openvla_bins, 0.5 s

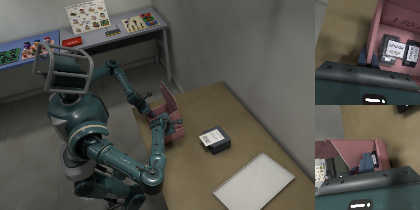R 84 102 1322, 39 4 92, 38 90 -20, 0. L -26 60 1553, 55 47 69, 39 59 -71, 9. Base. Camera 1113, -12 -73 -67

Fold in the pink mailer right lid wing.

149 96 159 136 144 124 0 128 128 128 128 128 128 0 128 128 128
